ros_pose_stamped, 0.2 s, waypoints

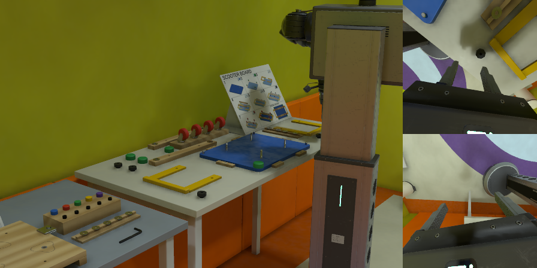R 463 -260 342, 0 0 -100, -100 -5 0, 110. L 313 197 101, -1 0 -100, 95 31 -1, 53. Base. Camera -2109 -400 727, 86 43 -28, 44 -90 0
right_pose: {position: {x: 0.4630, y: -0.2600, z: 0.3417}, orientation: {x: 0.725, y: -0.689, z: 0.000, w: 0.000}}
right_gripper: {position: 0.1100}
left_pose: {position: {x: 0.3131, y: 0.1968, z: 0.1015}, orientation: {x: -0.589, y: -0.808, z: 0.003, w: 0.002}}
left_gripper: {position: 0.0526}
base: {forward: 0.0000, left: 0.0000, turn_left: 0.000}

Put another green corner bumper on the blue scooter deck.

right_pose: {position: {x: 0.4619, y: -0.2598, z: 0.3423}, orientation: {x: 0.725, y: -0.689, z: 0.001, w: 0.000}}
left_pose: {position: {x: 0.3122, y: 0.1971, z: 0.1018}, orientation: {x: -0.589, y: -0.808, z: 0.003, w: 0.001}}
base: {forward: -0.0218, left: 0.0000, turn_left: 0.001}
